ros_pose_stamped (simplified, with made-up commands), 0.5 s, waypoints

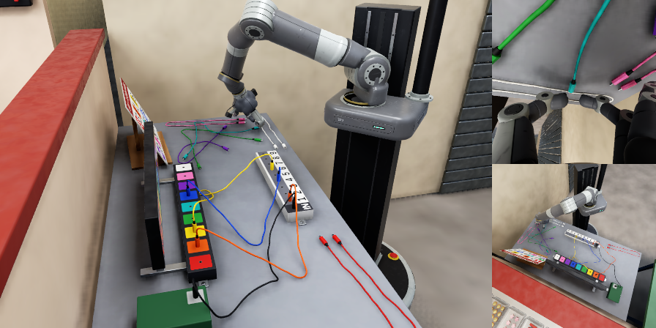R -53 -488 833, -49 12 -86, -40 -91 10, 18, tips 0 -22 158, 30 122 159, 0 19 160, -30 125 157. Base. Camera 1370 367 1535, -74 -47 -48, -53 85 -1
pose: {position: {x: -0.0527, y: -0.4876, z: 0.8329}, orientation: {x: -0.942, y: 0.212, z: 0.261, w: 0.007}}
gripper: {position: 0.0178}
thumb: {thumb_x: 0.0000, thumb_y: -0.0219, thumb_z: 0.1577}
index: {index_x: 0.0303, index_y: 0.1221, index_z: 0.1593}
middle: {middle_x: 0.0000, middle_y: 0.0192, middle_z: 0.1600}
ring: {ring_x: -0.0303, ring_y: 0.1246, ring_z: 0.1568}
base: {forward: 0.0000, left: 0.0000, turn_left: 0.000}

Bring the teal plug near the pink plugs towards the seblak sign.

pose: {position: {x: -0.0595, y: -0.4835, z: 0.8083}, orientation: {x: -0.947, y: 0.193, z: 0.256, w: 0.008}}
gripper: {position: 0.0169}
thumb: {thumb_x: 0.0000, thumb_y: -0.0222, thumb_z: 0.1578}
index: {index_x: 0.0303, index_y: 0.1248, index_z: 0.1568}
middle: {middle_x: 0.0000, middle_y: 0.0190, middle_z: 0.1603}
ring: {ring_x: -0.0303, ring_y: 0.1243, ring_z: 0.1566}
base: {forward: 0.0001, left: -0.0001, turn_left: 0.000}
